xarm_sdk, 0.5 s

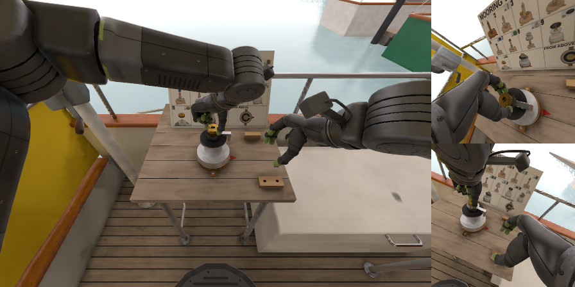R 408 -145 172, 0 34 -94, 100 1 0, 56, tips 15 11 124, 24 83 126, 6 82 125, -10 40 66, -22 40 59. L 519 7 152, 0 1 -100, -76 -65 0, 32, tips 15 -20 125, 23 -67 126, 7 -68 125, -10 -40 66, -22 -40 59. Base. Head 0 38. Camera 156 -3 471, 68 0 -74, 0 -100 0
right.set_servo_cartesian([408.1, -145.1, 172.4, 179.9, -20.0, 90.6])
right.set_gripper_position(500)
right.move_thumb(15.2, 11.1, 124.4)
right.move_index(24.1, 82.6, 125.5)
right.move_middle(6.3, 82.5, 125.4)
right.move_ring(-9.8, 40.0, 65.6)
right.move_little(-21.5, 39.6, 59.1)
left.set_servo_cartesian([519.4, 6.9, 152.1, -179.7, 0.2, -49.7])
left.set_gripper_position(284)
left.move_thumb(15.5, -20.1, 124.6)
left.move_index(23.5, -66.6, 125.8)
left.move_middle(6.5, -67.7, 125.5)
left.move_ring(-9.8, -40.0, 65.8)
left.move_little(-21.8, -39.5, 59.0)
base.move(0.0, 0.0, 0.0)
head.move(0.1, 38.5)

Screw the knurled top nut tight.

right.set_servo_cartesian([408.0, -143.9, 172.4, 179.9, -20.0, 90.5])
right.set_gripper_position(502)
right.move_thumb(15.3, 10.3, 124.4)
right.move_index(24.1, 82.8, 125.5)
right.move_middle(6.2, 82.6, 125.4)
right.move_ring(-9.8, 39.9, 65.6)
right.move_little(-21.3, 39.5, 58.8)
left.set_servo_cartesian([518.0, 6.7, 152.0, -180.2, 0.0, -113.3])
left.set_gripper_position(111)
left.move_thumb(17.3, -53.5, 114.3)
left.move_index(21.6, -49.8, 120.3)
left.move_middle(5.5, -52.7, 119.9)
left.move_ring(-9.8, -40.4, 61.7)
left.move_little(-20.6, -40.5, 55.7)
head.move(0.3, 38.5)
